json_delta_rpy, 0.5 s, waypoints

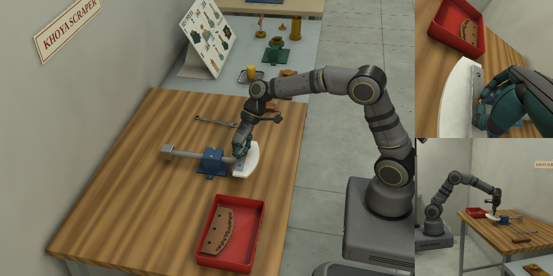R 516 -2 72, 0 0 -100, 51 86 0, 5, tips 12 26 90, 15 49 92, 6 38 52. Base. Camera 272 1031 1023, 25 -73 -63, -96 -28 -6

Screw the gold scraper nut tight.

{"arm": {"position": {"x": -24.3, "y": -1.4, "z": 76.1}, "rotation": {"roll": -0.1, "pitch": 0.0, "yaw": -14.8}, "grip": 0.33, "thumb": {"thumb_x": -0.6, "thumb_y": -14.8, "thumb_z": 0.1}, "index": {"index_x": -2.2, "index_y": 17.9, "index_z": -1.1}, "middle": {"middle_x": 0.0, "middle_y": -2.2, "middle_z": 6.4}}, "base": {"forward": 0.0, "left": -0.1, "turn_left": 0.0}}
